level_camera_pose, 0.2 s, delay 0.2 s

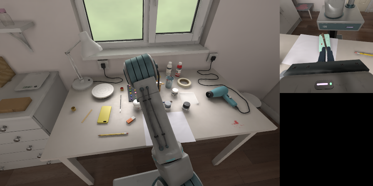R 62 563 457, 28 57 -77, -94 -1 -35, 5. Base. Head -11 42. Camera 1420, 0 67 74, 100 0 0
R516641364528557423406499465005 B500500500 E500500

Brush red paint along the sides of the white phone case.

R516640361530566431409500460000
